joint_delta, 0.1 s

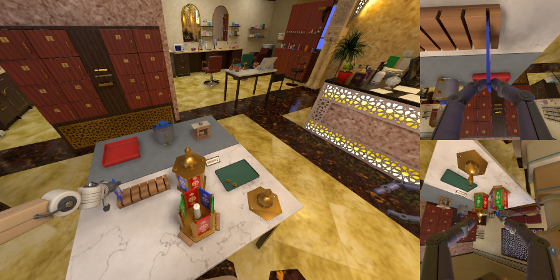R joints 28 114 -80 85 4 75 -39, 221 -543 378, 38 72 -57, -88 47 0, 50, tips 0 -34 146, 0 33 146. L joints 56 44 -89 74 -15 -42 20, 569 403 156, 69 22 -69, -30 95 0, 2, tips 0 8 147, 0 -10 147. Torso joints 685. Base. Camera 99 -15 766, 77 -12 -63, -15 -99 0

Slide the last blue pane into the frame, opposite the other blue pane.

Rt500500500i500501499 L501501501501498500500498t500487492i500521488 B500500500
